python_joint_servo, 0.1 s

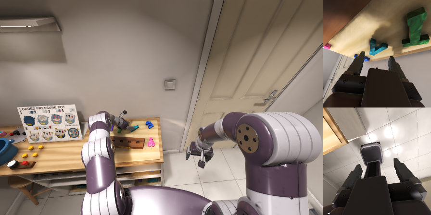R joints -9 -4 36 120 0 28 9, 318 -145 1057, 0 0 -100, 0 -100 0, 94. L joints 29 74 11 55 55 41 67, 610 354 887, 44 -38 -82, 65 76 0, 70. Torso joints 807. Base. Camera 25 12 1688, 72 9 -69, 12 -99 0
right.servo_j([-0.164, -0.064, 0.628, 2.097, 0.000, 0.482, 0.164])
right.gripper.move(0.094)
left.servo_j([0.502, 1.283, 0.195, 0.964, 0.967, 0.713, 1.169])
left.gripper.move(0.070)
torso.move(0.807)
base.move(0.000, 0.000, 0.000)

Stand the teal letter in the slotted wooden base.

left.servo_j([0.504, 1.308, 0.191, 0.944, 0.968, 0.714, 1.168])
